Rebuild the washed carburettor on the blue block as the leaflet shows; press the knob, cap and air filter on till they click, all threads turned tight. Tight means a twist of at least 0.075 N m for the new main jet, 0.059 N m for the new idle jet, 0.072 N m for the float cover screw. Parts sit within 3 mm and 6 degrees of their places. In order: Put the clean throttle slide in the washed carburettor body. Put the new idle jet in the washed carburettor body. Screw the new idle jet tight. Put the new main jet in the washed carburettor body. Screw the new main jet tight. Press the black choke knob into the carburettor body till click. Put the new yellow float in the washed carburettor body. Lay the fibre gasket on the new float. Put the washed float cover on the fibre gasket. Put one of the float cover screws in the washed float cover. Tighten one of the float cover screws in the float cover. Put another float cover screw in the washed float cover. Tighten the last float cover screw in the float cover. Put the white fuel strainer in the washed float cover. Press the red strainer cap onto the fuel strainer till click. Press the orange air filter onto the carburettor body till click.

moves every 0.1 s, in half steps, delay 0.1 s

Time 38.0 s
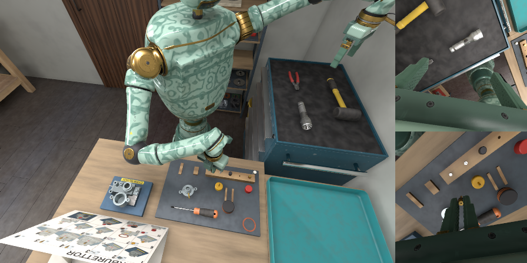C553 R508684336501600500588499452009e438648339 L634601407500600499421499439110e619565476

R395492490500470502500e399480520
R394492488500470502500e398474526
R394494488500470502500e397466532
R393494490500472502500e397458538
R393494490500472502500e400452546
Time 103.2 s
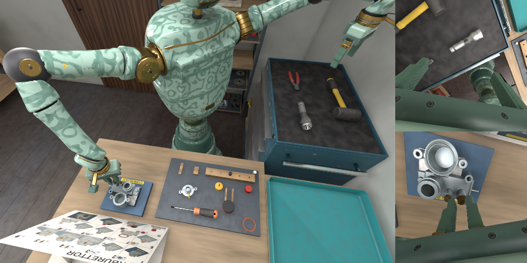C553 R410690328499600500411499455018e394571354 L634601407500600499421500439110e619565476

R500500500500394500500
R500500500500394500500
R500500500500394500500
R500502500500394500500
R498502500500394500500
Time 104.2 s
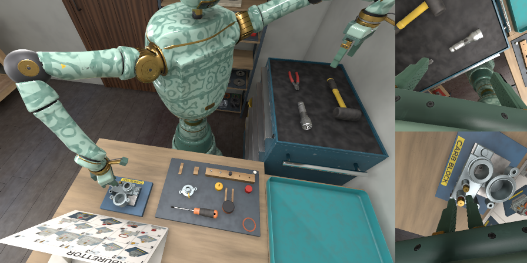C553 R410691327499600500547501412018e391573355 L634601407500600499421500439110e619565476

hold
R500500500
R500500500500502500495
R500500500500512500500e494506505
R500500500500548500504
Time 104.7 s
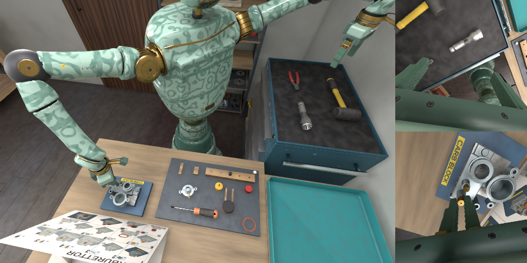C553 R410691328499600501545501411012e391573356 L634601407500600499421500439110e619565476

R500500500500584500500
R500500500500598500500
R500500500500600500500
R500500500500600502500
R500500500500600502500
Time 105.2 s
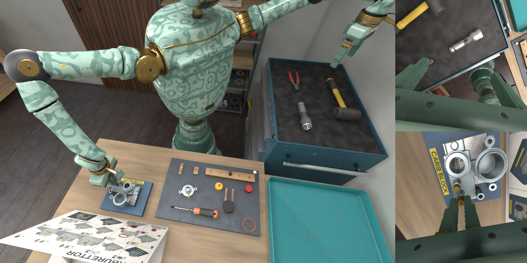C553 R410691328499600501465500406012e392572354 L634601407500600499421500439110e619565476

R500500500498602500500
R500500500498602500500
R500500500500600500500
R500500500500600500500
R500500500500602500500
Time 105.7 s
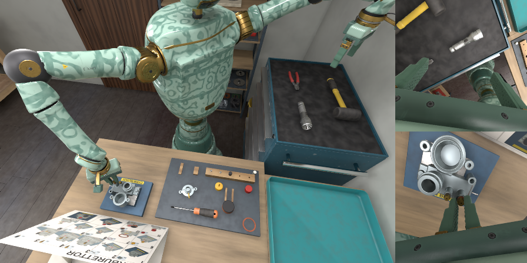C553 R410691327499600501403499476012e394571352 L634601407500600499421500439110e619565476

R500500500500602500500e504498498
R500500500498600500500
R500500500498600500500
R500500500500600500500
R500500500500592500500
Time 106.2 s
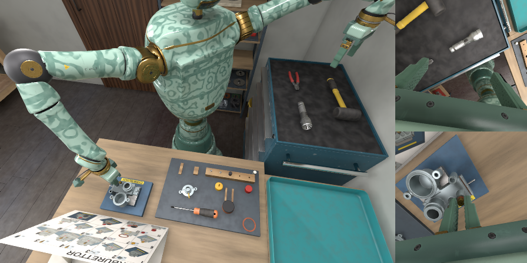C553 R410691327498600500425499567012e397569351 L634601407500600499421500439110e619565476

R500500500500554500500
R500500500500516500500
hold
hold
R500500500500500500510
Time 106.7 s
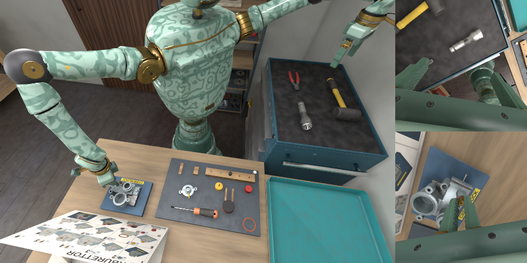C553 R410691327499600501452499588012e397569350 L634601407500600499421500439110e619565476

R500500500500500500506
hold
hold
R498500502500490500500
R500498502500452500500
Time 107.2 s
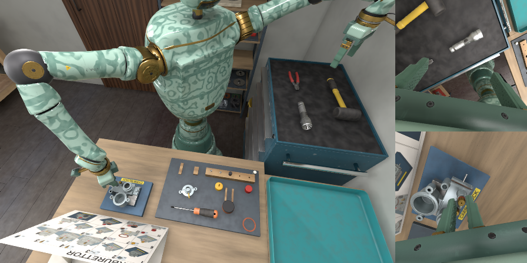C553 R410691327499600501449499586018e397569350 L634601407500600499421500439110e619565476

R500496500500416500500
R500496500500402500500
R500498500500400500500
R503498506502398500500
R503498512502398500500
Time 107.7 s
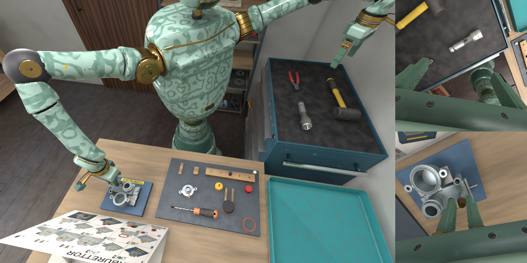C553 R410691327498600500401498514018e395570352 L634601407500600499421500439110e619565476

R500496504500400500500e487506511
R500500500502400500500
R500500498502398500500
R498500500500398500500
R500500500500400500500
